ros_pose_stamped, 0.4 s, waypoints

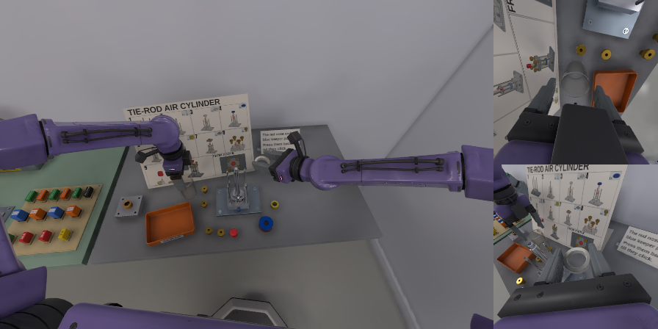R 541 1 185, 50 74 -45, 83 -56 0, 48. L 504 264 106, 0 0 -100, -98 -19 0, 74. Base. Head 6 51. Camera 126 8 682, 62 6 -78, 10 -99 0
right_pose: {position: {x: 0.5405, y: 0.0014, z: 0.1853}, orientation: {x: -0.752, y: -0.399, z: -0.464, w: 0.244}}
right_gripper: {position: 0.0480}
left_pose: {position: {x: 0.5040, y: 0.2643, z: 0.1063}, orientation: {x: 0.771, y: -0.636, z: -0.001, w: 0.001}}
left_gripper: {position: 0.0739}
base: {forward: 0.0000, left: 0.0000, turn_left: 0.000}
head: {pan: 0.102, tilt: 0.899}

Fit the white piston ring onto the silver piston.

right_pose: {position: {x: 0.5025, y: 0.0680, z: 0.2392}, orientation: {x: -0.751, y: -0.403, z: -0.462, w: 0.246}}
right_gripper: {position: 0.0381}
left_pose: {position: {x: 0.5039, y: 0.2643, z: 0.1064}, orientation: {x: 0.771, y: -0.636, z: 0.000, w: 0.001}}
base: {forward: 0.0000, left: -0.0001, turn_left: 0.000}
